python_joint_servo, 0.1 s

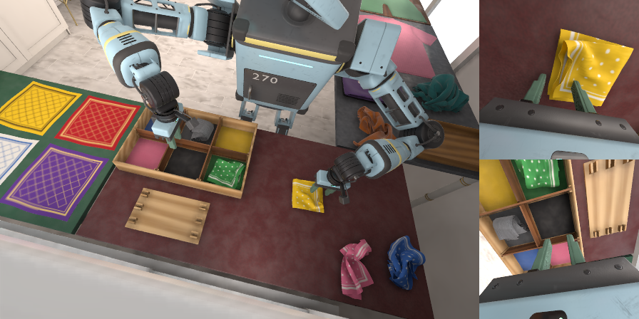R joints 144 59 -122 121 101 -78 -33, 419 -289 203, 1 1 -100, 100 -1 1, 30. L joints 65 58 -64 122 63 -87 -117, 379 265 18, 0 -4 -100, 7 -100 4, 50. Torso joints 444. Base. Camera 785 -43 793, -51 -4 -86, -22 97 9
right.servo_j([2.508, 1.037, -2.129, 2.110, 1.766, -1.355, -0.583])
right.gripper.move(0.030)
left.servo_j([1.138, 1.019, -1.117, 2.137, 1.103, -1.523, -2.051])
left.gripper.move(0.050)
torso.move(0.444)
base.move(0.000, 0.000, 0.000)

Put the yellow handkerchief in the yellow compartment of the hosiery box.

left.servo_j([1.134, 1.017, -1.119, 2.133, 1.099, -1.518, -2.053])
